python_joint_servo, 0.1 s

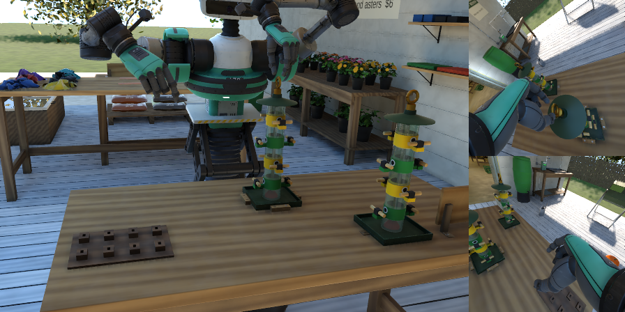R joints 115 64 -96 76 127 -71 -10, 560 -298 364, -20 38 -90, 88 48 1, 45, tips 15 6 125, 15 88 126, 7 43 74, -10 40 66, -21 39 59. L joints 139 28 -100 111 92 -96 102, 443 46 409, 1 -1 -100, -91 -42 0, 12, tips 15 -28 124, 15 -66 126, 7 -44 75, -10 -41 66, -22 -39 59. Torso joints 241. Base. Camera 1602 -411 546, -92 26 -31, 26 96 3
right.servo_j([2.011, 1.120, -1.672, 1.327, 2.219, -1.240, -0.181])
right.gripper.move(0.045)
right.move_thumb(0.015, 0.006, 0.125)
right.move_index(0.015, 0.088, 0.126)
right.move_middle(0.007, 0.043, 0.074)
right.move_ring(-0.010, 0.040, 0.066)
right.move_little(-0.021, 0.039, 0.059)
left.servo_j([2.433, 0.493, -1.744, 1.930, 1.603, -1.677, 1.783])
left.gripper.move(0.012)
left.move_thumb(0.015, -0.028, 0.124)
left.move_index(0.015, -0.066, 0.126)
left.move_middle(0.007, -0.044, 0.075)
left.move_ring(-0.010, -0.041, 0.066)
left.move_little(-0.022, -0.039, 0.059)
torso.move(0.241)
base.move(0.000, 0.000, 0.000)

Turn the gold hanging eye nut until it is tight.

right.servo_j([2.012, 1.122, -1.671, 1.329, 2.219, -1.240, -0.180])
right.move_ring(-0.010, 0.041, 0.066)
right.move_little(-0.021, 0.039, 0.058)
left.servo_j([2.514, 0.286, -1.884, 1.745, 1.808, -1.829, 2.180])
left.move_index(0.015, -0.066, 0.125)
left.move_ring(-0.010, -0.041, 0.065)
left.move_little(-0.021, -0.039, 0.059)
